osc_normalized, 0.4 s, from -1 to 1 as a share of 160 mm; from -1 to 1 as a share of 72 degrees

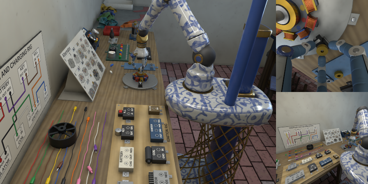R 354 -336 51, -1 0 -100, 37 -93 0, 32, tips 0 -24 146, 20 12 147, -21 12 147. Base. Camera 413 1113 743, -3 -86 -52, -100 0 5

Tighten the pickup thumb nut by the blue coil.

[0.001, 0.000, -0.003, 0.010, 0.000, 0.697, 0.56, 0.000, 0.000, 0.000, 0.000, 0.000, 0.000, 0.000, 0.000, 0.000, 0.000, 0.000, 0.000]
